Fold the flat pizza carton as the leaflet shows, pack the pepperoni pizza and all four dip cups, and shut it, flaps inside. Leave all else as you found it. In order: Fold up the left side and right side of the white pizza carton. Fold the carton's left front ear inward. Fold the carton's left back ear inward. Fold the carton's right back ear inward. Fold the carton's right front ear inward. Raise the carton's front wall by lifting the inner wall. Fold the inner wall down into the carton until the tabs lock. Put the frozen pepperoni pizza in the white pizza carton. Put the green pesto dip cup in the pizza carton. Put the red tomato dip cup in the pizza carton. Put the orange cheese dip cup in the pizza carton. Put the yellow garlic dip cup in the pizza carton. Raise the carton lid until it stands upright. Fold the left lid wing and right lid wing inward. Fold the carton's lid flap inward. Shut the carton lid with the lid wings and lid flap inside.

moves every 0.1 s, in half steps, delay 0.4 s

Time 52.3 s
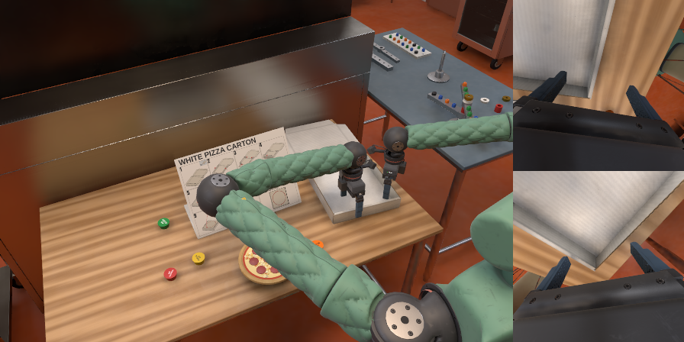C541 R604782540501600497539502592110e726705517 L563781516504600493527492404110e459701448

R413502436501480510500e425520520 L405502448503500495500
R414500434501480510500e421518518 L406500446503498495500
R414500434501480510500e423520516 L409500446503498495500
R414502434501480510500e419520514 L407502444504500493500
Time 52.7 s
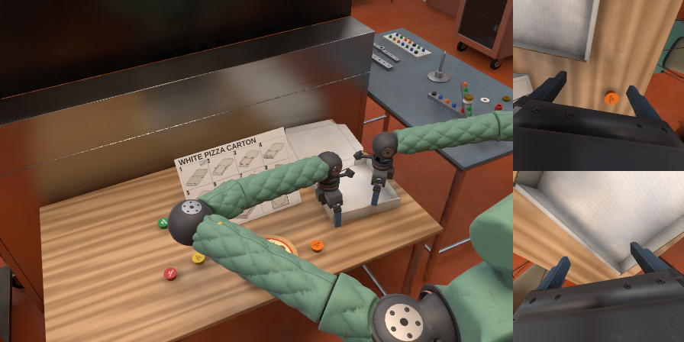C541 R589781529496600499528502596110e718705519 L546781506509600496527494404110e448703431

R414500434501480510500e419518511 L406500446504500493500
R416502435501480510500e415524509 L405500448503500495500
R413502436501480510500e416524508 L407500449503500495500
R414502437501482510500e411524504 L408500447503500495500
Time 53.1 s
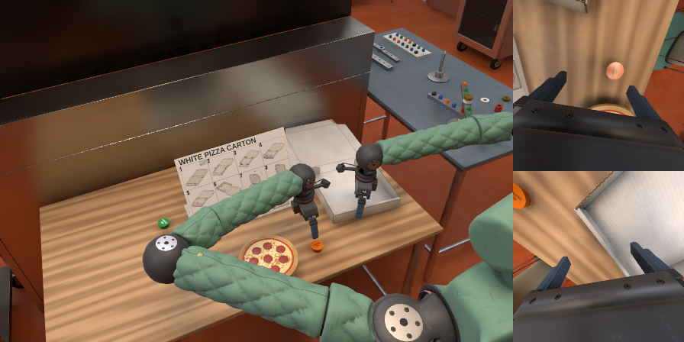C541 R571781516490600499514502599110e703706523 L526782495513599499527495404110e436708407

R414500434501480510500e411524502 L408502447504498493500
R415500433501480510500e415522499 L408500447504498493500
R415500433501480510500e408522495 L406500446503500495500
R414500434501480510500e412524493 L406500446503500495500
